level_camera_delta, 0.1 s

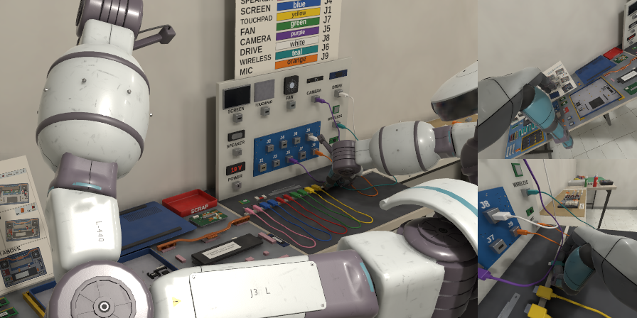R 309 882 1960, -37 82 44, 78 1 63, 1, tips 24 43 133, 27 74 135, 9 54 91. L -241 405 1096, 0 100 0, 63 0 -78, 119, tips 21 14 152, 30 -130 154, 6 -130 154. Base. Camera 887, 1 38 93, 100 -1 0

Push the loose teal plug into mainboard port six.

R500502499500497500501t500499500i500500500m500500502 L500500500 B500500500
